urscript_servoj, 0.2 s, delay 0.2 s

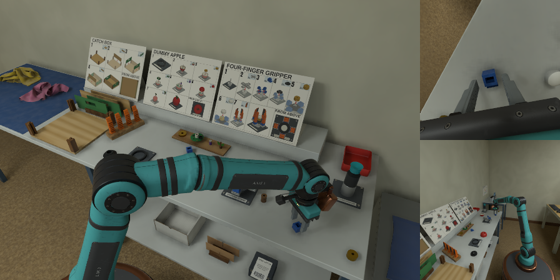R joints -24 17 91 0 72 -5, 753 304 39, 0 0 -100, -48 88 0, 46. Base. Camera 563 -353 891, -13 78 -61, 99 15 -3
servoj([-0.4145, 0.2986, 1.5889, -0.0010, 1.2531, -0.0845])
rq_move(149)
set_base([0.000, 0.000, 0.0000])

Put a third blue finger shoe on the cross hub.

servoj([-0.4139, 0.3058, 1.6153, -0.0010, 1.2191, -0.0853])
set_base([0.000, 0.000, 0.0002])
